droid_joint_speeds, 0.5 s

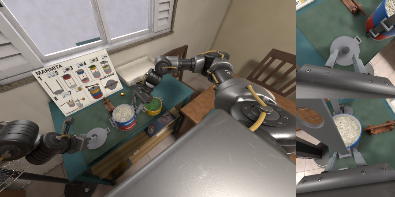R joints 72 53 -83 109 -55 13 -129, 467 -193 93, -5 64 -76, 100 7 0, 45. L joints 66 29 -78 126 -78 -37 -53, 452 82 73, 33 -37 -87, -74 -67 0, 45. Torso joints 769. Base. Camera 114 -44 621, 53 -37 -76, -57 -82 0

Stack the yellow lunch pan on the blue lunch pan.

[0.16, 0.14, 0.08, 0.06, -0.15, 0.18, 0.05, 0.59, 0.00, 0.00, 0.00, 0.00, 0.00, 0.00, 0.00, 0.59, 0.000, 0.000, 0.000, 0.000]
